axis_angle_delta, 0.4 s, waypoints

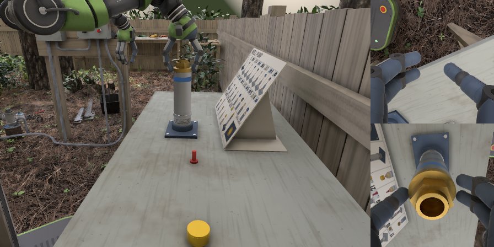R 514 -236 227, -1 0 -100, -79 61 1, 59, tips 0 -38 145, 12 38 146, -12 38 146. L 521 221 192, 0 0 -100, 94 34 0, 29, tips 0 24 145, 12 -23 147, -12 -23 146. Base. Camera 34 -935 365, 54 76 -37, 82 -57 1

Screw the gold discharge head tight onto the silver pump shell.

right position: 0.0 -0.1 0.0; rotation: 0.00 -0.02 1.00 24.5; gripper: 5.9; thumb: 0.0 0.0 0.0; index: 0.0 -0.1 0.0; middle: 0.0 0.0 0.0
left position: 0.0 0.0 0.0; gripper: 2.9; thumb: 0.0 0.1 0.0; index: 0.0 -0.1 0.0; middle: 0.0 -0.1 0.0
base: 0.0 0.0 0.0
